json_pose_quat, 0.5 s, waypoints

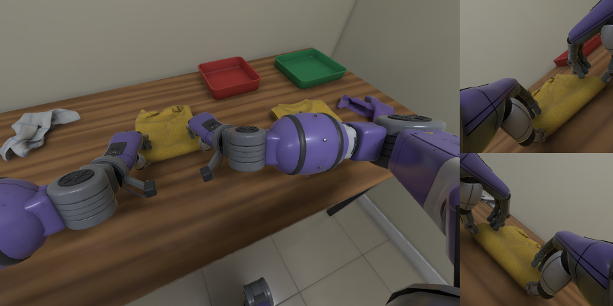R 518 -73 48, 41 11 -91, 87 24 42, 27, tips 15 26 125, 21 68 126, 4 68 125, -13 69 122. L 525 70 48, 40 -11 -91, -88 23 -42, 27, tips 15 -26 124, 21 -68 125, 4 -68 125, -13 -69 122. Base. Head -23 53. Camera 178 -28 434, 55 -23 -80, -38 -92 0
{"right": {"position": [0.518, -0.073, 0.048], "rotation": [0.131, 0.593, 0.775, 0.172], "gripper": 0.027, "thumb": [0.015, 0.026, 0.125], "index": [0.021, 0.068, 0.126], "middle": [0.004, 0.068, 0.125], "ring": [-0.013, 0.069, 0.122]}, "left": {"position": [0.525, 0.070, 0.048], "rotation": [0.130, -0.597, 0.773, -0.171], "gripper": 0.027, "thumb": [0.015, -0.026, 0.124], "index": [0.021, -0.068, 0.125], "middle": [0.004, -0.068, 0.125], "ring": [-0.013, -0.069, 0.122]}, "base": [0.000, 0.000, 0.000], "head": [-0.394, 0.931]}

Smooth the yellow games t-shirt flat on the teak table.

{"right": {"position": [0.518, -0.073, 0.039], "rotation": [0.132, 0.593, 0.775, 0.172], "gripper": 0.028, "thumb": [0.015, 0.025, 0.125]}, "left": {"position": [0.525, 0.070, 0.039], "gripper": 0.028}, "head": [-0.395, 0.928]}
